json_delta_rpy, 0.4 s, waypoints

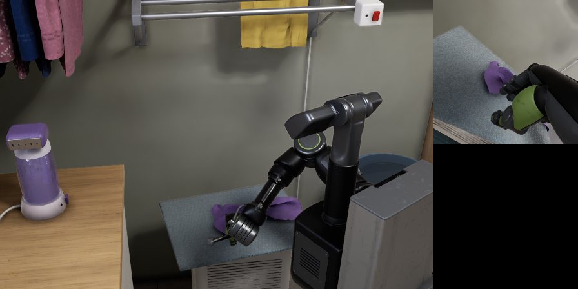R 421 10 92, 24 -16 -96, 80 -52 29, 31, tips 16 26 113, 25 73 114, 7 74 115, -12 47 64, -26 44 58. Camera -578 814 1149, 70 -52 -50, -60 -80 -1

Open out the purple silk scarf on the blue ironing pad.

{"arm": {"position": {"x": -20.0, "y": 89.7, "z": -33.6}, "rotation": {"roll": 2.2, "pitch": 2.8, "yaw": 7.1}, "thumb": {"thumb_x": -0.1, "thumb_y": -0.5, "thumb_z": -0.1}, "index": {"index_x": 0.0, "index_y": 0.5, "index_z": -0.2}, "middle": {"middle_x": 0.0, "middle_y": 0.5, "middle_z": 0.1}, "ring": {"ring_x": 0.0, "ring_y": 0.0, "ring_z": 0.1}, "little": {"little_x": 0.0, "little_y": 0.0, "little_z": 0.1}}}
